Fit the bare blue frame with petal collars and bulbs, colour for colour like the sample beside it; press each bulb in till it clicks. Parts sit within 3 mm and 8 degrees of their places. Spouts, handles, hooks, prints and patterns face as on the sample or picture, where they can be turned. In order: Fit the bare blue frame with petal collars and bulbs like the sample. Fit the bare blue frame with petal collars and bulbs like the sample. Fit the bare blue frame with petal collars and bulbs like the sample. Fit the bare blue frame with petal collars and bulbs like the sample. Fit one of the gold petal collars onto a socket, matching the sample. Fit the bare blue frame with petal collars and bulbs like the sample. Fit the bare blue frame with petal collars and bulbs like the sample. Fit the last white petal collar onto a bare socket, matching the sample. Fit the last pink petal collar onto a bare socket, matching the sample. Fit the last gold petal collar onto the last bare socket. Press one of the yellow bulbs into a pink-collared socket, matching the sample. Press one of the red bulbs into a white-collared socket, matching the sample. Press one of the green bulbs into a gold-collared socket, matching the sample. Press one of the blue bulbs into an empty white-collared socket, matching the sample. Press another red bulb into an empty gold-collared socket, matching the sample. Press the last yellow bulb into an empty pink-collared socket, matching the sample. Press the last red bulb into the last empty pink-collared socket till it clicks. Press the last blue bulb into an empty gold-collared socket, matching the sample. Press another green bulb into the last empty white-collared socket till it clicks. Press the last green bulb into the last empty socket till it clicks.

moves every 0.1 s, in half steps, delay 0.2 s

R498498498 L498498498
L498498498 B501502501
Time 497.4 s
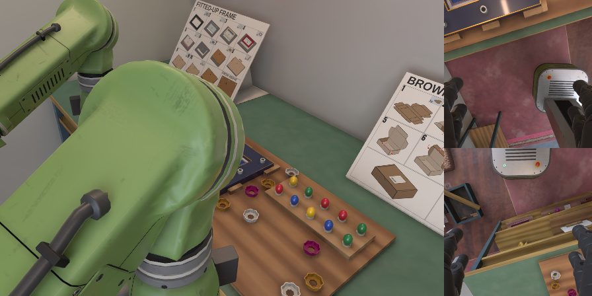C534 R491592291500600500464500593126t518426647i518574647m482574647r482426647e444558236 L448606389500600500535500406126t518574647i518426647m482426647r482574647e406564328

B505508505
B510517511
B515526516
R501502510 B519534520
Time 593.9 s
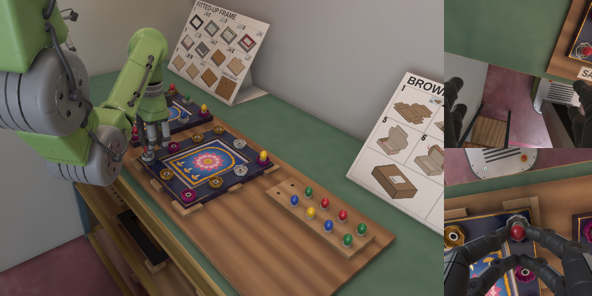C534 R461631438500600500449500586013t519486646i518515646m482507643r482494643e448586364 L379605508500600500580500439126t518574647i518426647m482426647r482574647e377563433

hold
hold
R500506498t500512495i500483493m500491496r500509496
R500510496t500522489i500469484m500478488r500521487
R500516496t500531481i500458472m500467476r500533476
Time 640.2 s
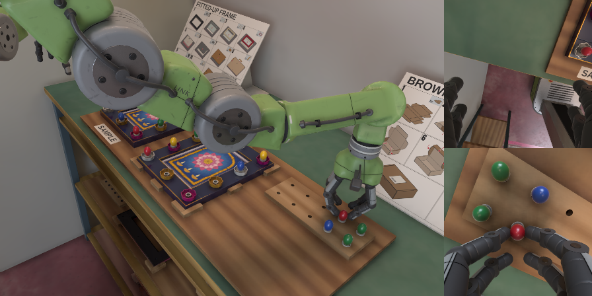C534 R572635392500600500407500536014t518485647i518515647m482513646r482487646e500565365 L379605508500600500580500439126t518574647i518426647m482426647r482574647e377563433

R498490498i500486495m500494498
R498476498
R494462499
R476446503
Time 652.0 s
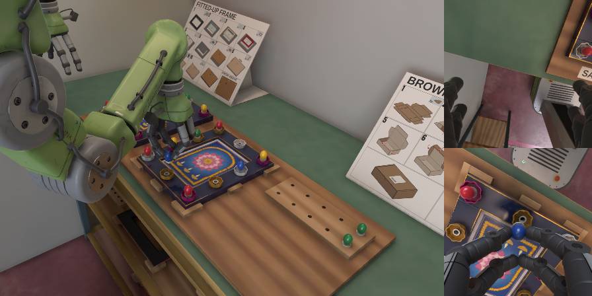C534 R473622422501600500407501536013t519487646i518515646m482506643r482493643e448584353 L379605508500600500580500439126t518574647i518426647m482426647r482574647e377563433

hold
hold
hold
hold
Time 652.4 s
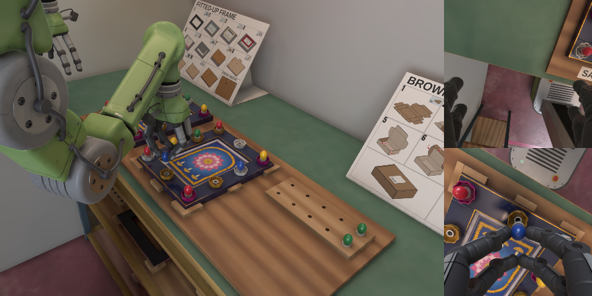C534 R473623422500600500407500536013t519487646i518515646m482506643r482493643e447584353 L379605508500600500580500439126t518574647i518426647m482426647r482574647e377563433

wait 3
R502512498
R502526498
R500530498
R500526496
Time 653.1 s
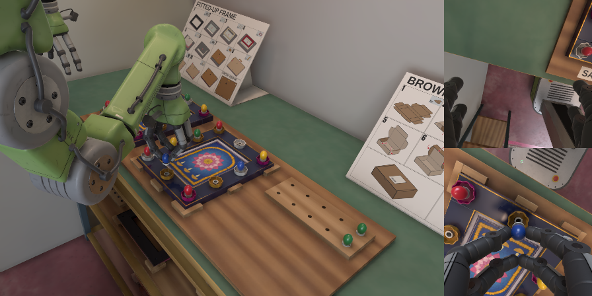C534 R473625422500600500407500536013t519487646i518515646m482506643r482493643e447585353 L379605508500600500580500439126t518574647i518426647m482426647r482574647e377563433

R500520498
R500516498
R500514496
R500510496
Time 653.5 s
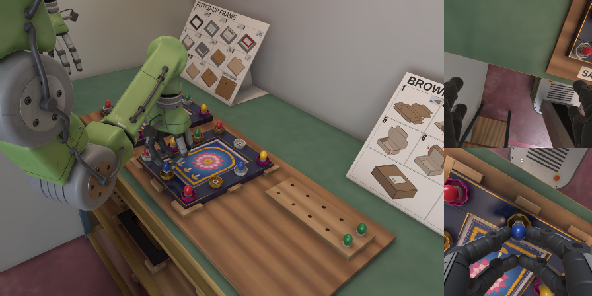C534 R473630422500600500407500536013t519487646i518515646m482506643r482493643e447586352 L379605508500600500580500439126t518574647i518426647m482426647r482574647e377563433

R500506498
hold
hold
R500506498t499512495i500482493m500493497r500507497
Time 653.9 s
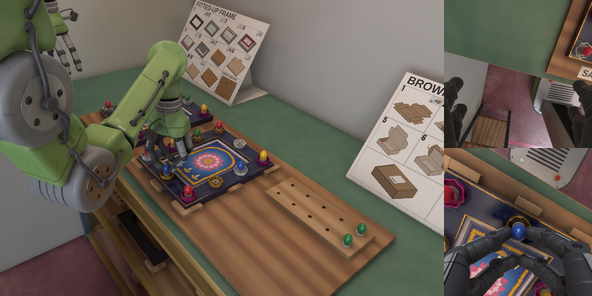C534 R473632422500600500407500536012t519487646i518515646m482506643r482493643e447586351 L379605508500600500580500439126t518574647i518426647m482426647r482574647e377563433

R500510496t499521489i500469484m500480488r500520488
R500516496t499531482i500457472m500468478r500532478
R500522496t500530482i500457472m500469478r500531478
R499526494t500530482m500469478r500531478
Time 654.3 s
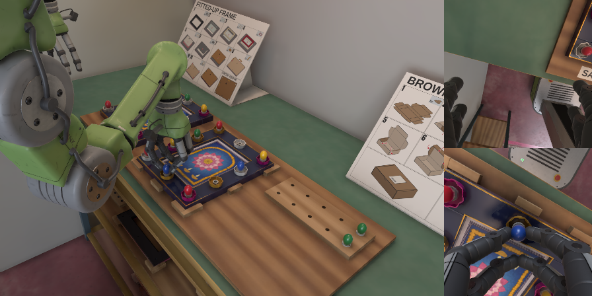C534 R473632422500600500407500536011t518488645i518515645m482505642r482495642e447587351 L379605508500600500580500439126t518574647i518426647m482426647r482574647e377563433

R499528494
hold
R499526494
hold
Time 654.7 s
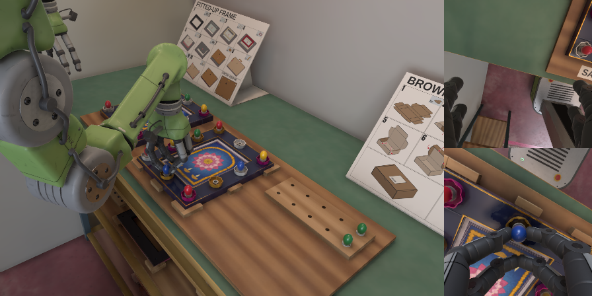C534 R473633422500600500407500536010t519488645i518515644m482505642r482495642e447587352 L379605507500600500580500439126t518574647i518426647m482426647r482574647e377563433

hold
R499518494t500516493i500476490m500483491r500517491
R500510496t500501500i500499500m500499500r500501500
R500506496t500499500i500501500m500501500r500499500
R500502498t500499500i500501500m500501500r500499500
R500498498t500499499i500501500m500501499r500499499
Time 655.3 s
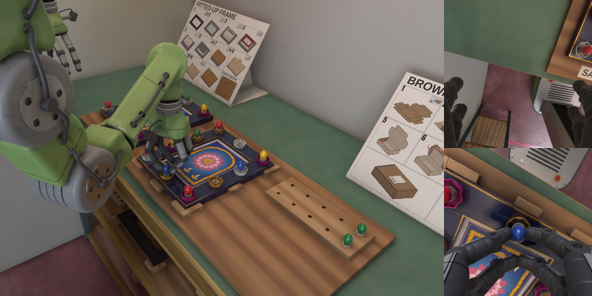C534 R473633422500600499407500536013t519487645i518516645m482506643r482494643e447587351 L379605508500600500580500439126t518574647i518426647m482426647r482574647e377563433

R500494498t500498500i500501500m500502500r500498500
R500482496i500501500
R502470496i500501500m500501500r500499500
R510464495m500503500r500497500
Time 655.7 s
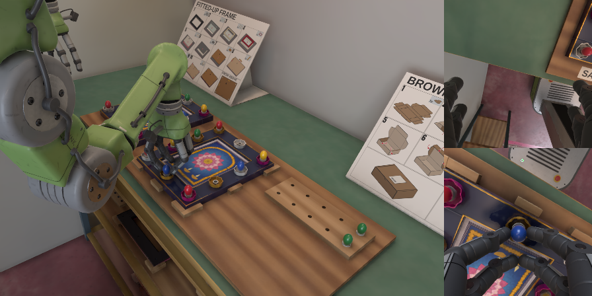C534 R473632422500600499407500536017t519484645i518518645m482508643r482492643e447586351 L379605508500600500580500439126t518574647i518426647m482426647r482574647e377563433

R521464490500502500500t500498501i500501501m500507502r500493502
R548472481t500497501m500509503r500491503
R573482470500504500500t500497501i500501501m500508503r500492503
R590490462500506500500m500506502
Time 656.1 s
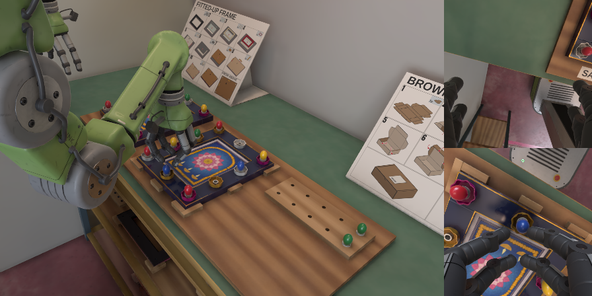C534 R476625420500600500407500537020t519483646i518519646m482512644r482488643e448584352 L379605508500600500580500439126t518574647i518426647m482426647r482574647e377563434

R600496459500506500500r500497501
R602498459500506498500t500499500m500502501r500498501
R602500459500508498500
R602500459500508498500i500501500
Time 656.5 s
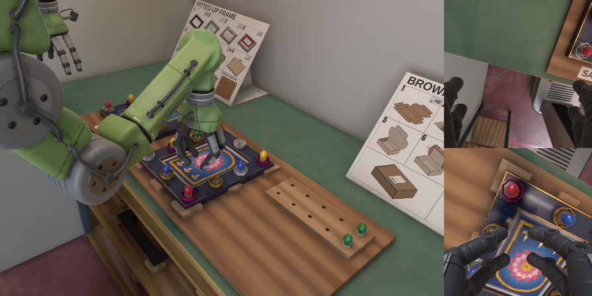C534 R496623413499600500409499540023t519481646i518520646m482519646r482481646e453583354 L379605508500600500580500439126t518574647i518426647m482426647r482574647e377563433

R602498459500508498500
R604498461500508498500
R604498461500510498500
R604498459500510498500
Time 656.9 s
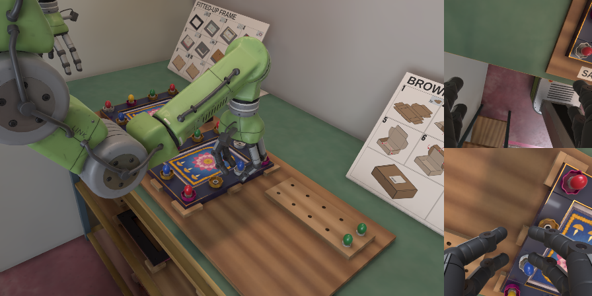C534 R518623405499600501411499546024t519480646i518520646m482520647r482480647e462581358 L379605508500600500580500439126t518574647i518426647m482426647r482574647e377563433

R604498459500510498500
R604498459500508498500
R602498459500508498500
R602498461500508498500
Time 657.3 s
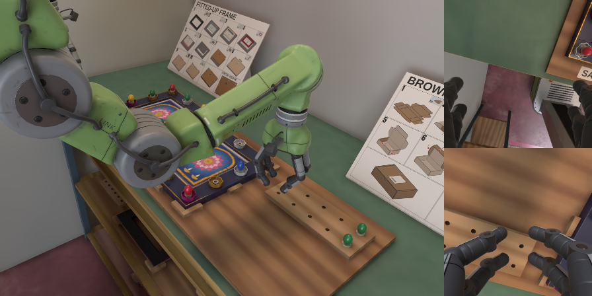C534 R540623396499600501415499552024t519480646i518520646m482520647r482480647e477577361 L379605508500600500580500439126t518574647i518426647m482426647r482574647e377563433

R602498461500508498500
R600500461500508496500
R597502464500506496500
R583510469500504498500
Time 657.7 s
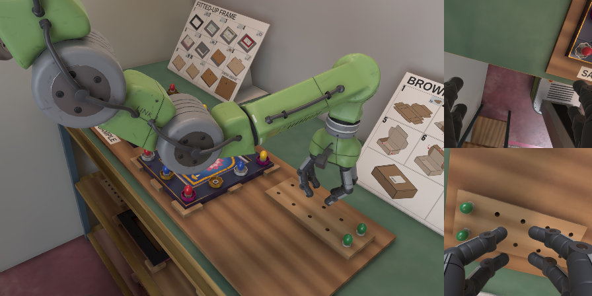C534 R562623388499600500418499557024t519480646i518520646m482520647r482480647e493569361 L379605508500600500580500439126t518574647i518426647m482426647r482574647e377563433

R568516475500504498500
R541518486
R519518494
hold
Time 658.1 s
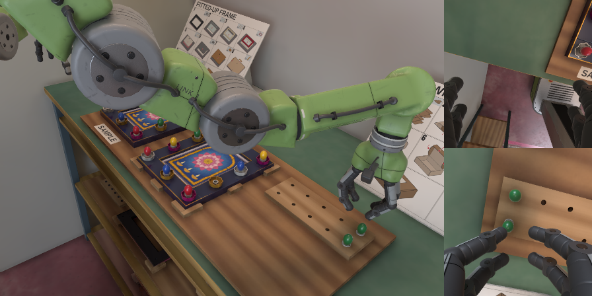C534 R579626382499600500419499559024t519480646i518520646m482520647r482480647e506560361 L380605508500600500580500439126t518574647i518426647m482426647r482574647e377563433

R498502500
hold
hold
hold
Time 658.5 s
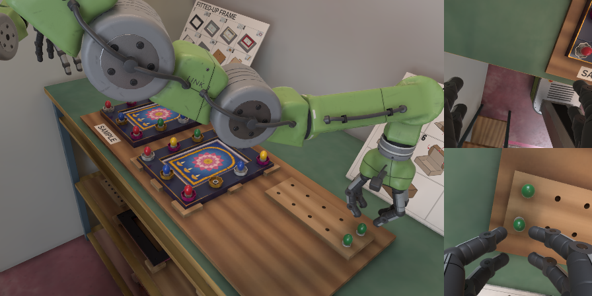C534 R581628381500600500420500559024t519480646i518520646m482520647r482480647e506560361 L379605508500600500580500439126t518574647i518426647m482426647r482574647e377563433

hold
R498498500
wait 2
R498512500500510500500
R500526500500518500500
R500530498500518500500
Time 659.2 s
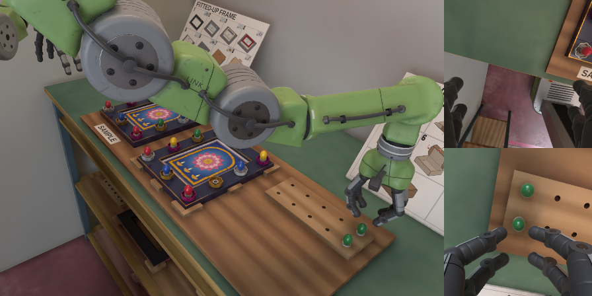C534 R581628382500600500420500560024t519480646i518520646m482520647r482480647e506560361 L379605508500600500580500439126t518574647i518426647m482426647r482574647e377563433

R500524498500514498500
R498516498500508498500
R498508498
R498502498
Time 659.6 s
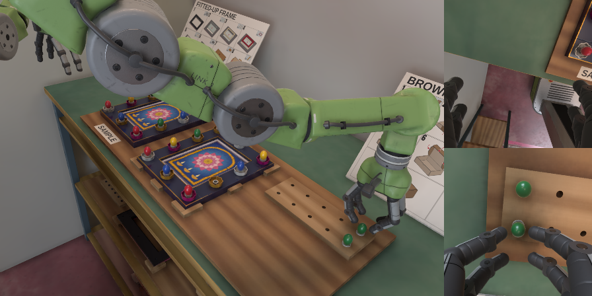C534 R581635381500600500428501569024t519480646i518520646m482520647r482480647e507559361 L379605508500600500580500439126t518574647i518426647m482426647r482574647e377563433

hold
hold
Rt500502500i500498500m500497500r500503500
Rt500504500i500496500m500495500r500505500
Rm500495500
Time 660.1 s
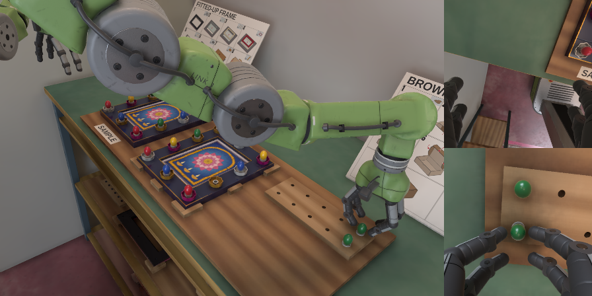C534 R581635381501600500428501569024t519480646i518520646m482520647r482481647e507559361 L379605508500600500580500439126t518574647i518426647m482426647r482574647e377563433

Rt500504500i500496500m500495500r500505500
Rt500504500i500496500
Rt500501500i500498499m500497499r500503499
Rt500504498i500493497m500493497r500507497
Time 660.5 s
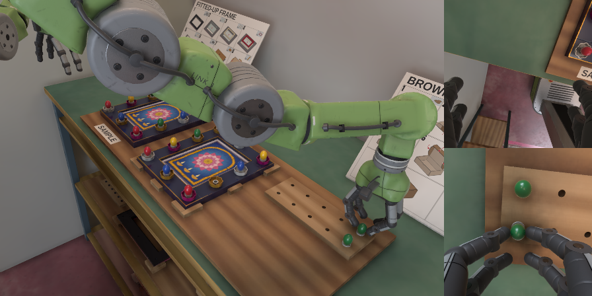C534 R581635381501600500428501569015t519485646i518516647m482514647r482486647e507559361 L379605508500600500580500439126t518574647i518426647m482426647r482574647e377563433

Rt500507497i500488495m500489495r500511495
Rt500508497i500488496m500489496r500510496
R498494498t500508497i500488496r500507497
R498488498t500509497m500494498r500506498
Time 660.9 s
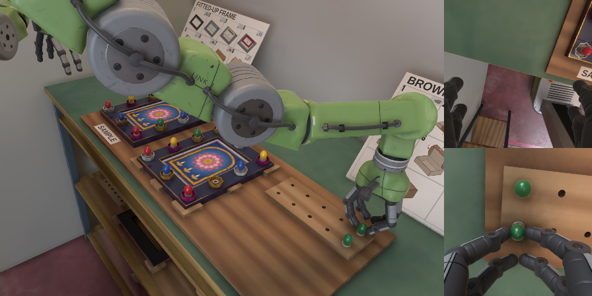C534 R581635381501600500428501569013t519486646i518515645m482506643r482494643e507559361 L379605508500600500580500439126t518574647i518426647m482426647r482574647e377563433

R498476500
R494462503
R485444514
R473434529
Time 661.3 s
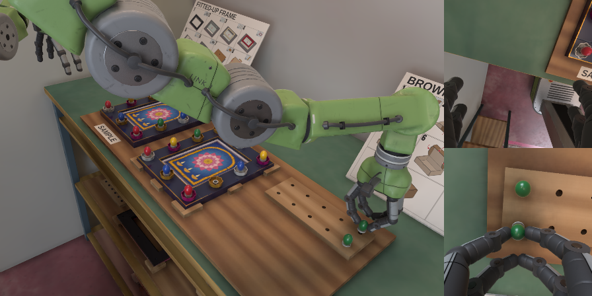C534 R581631382501600500428501569012t519486646i518515646m482506644r482494644e506560361 L379605508500600500580500439126t518574647i518426647m482426647r482574647e377563433

R453442553
R439460573500500502500
R431480584
R427492588
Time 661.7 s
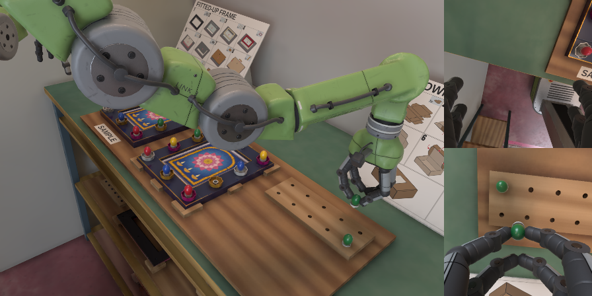C534 R573619392501600500428501569012t519486646i518515646m482506644r482494644e500564365 L379605508500600500580500439126t518574647i518426647m482426647r482574647e377563433

R427500588
R429500588
R429500586
R429500586
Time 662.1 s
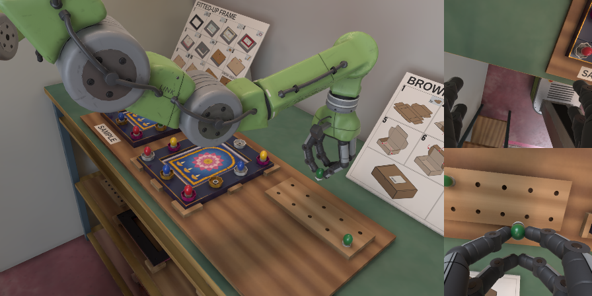C534 R558619411501600500428501569012t519486646i518515646m482506644r482494644e491567372 L379605508500600500580500439126t518574647i518426647m482426647r482574647e377563433

R429500584
R429498586
R429498586
R431498586
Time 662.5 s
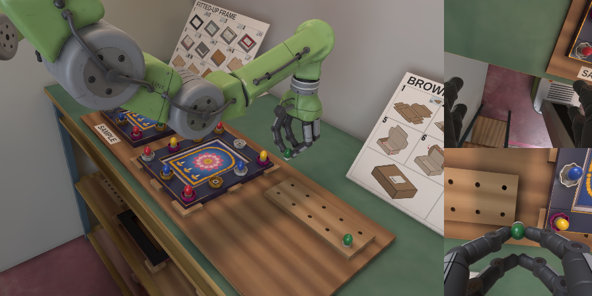C534 R542619429501600499428501569012t519486646i518515646m482506644r482494644e485568379 L379605508500600500580500439126t518574647i518426647m482426647r482574647e377563433

R431500584
R432502580
R441504571
R452508557
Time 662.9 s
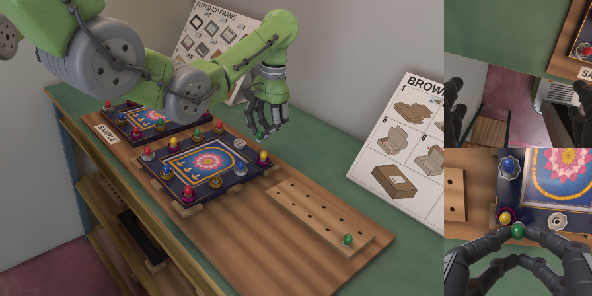C534 R528619448501600499428501569012t519486646i518515646m482506644r482494644e480566388 L379605508500600500580500439126t518574647i518426647m482426647r482574647e377563433

R468512538
R482512520
R492508505
R498502498
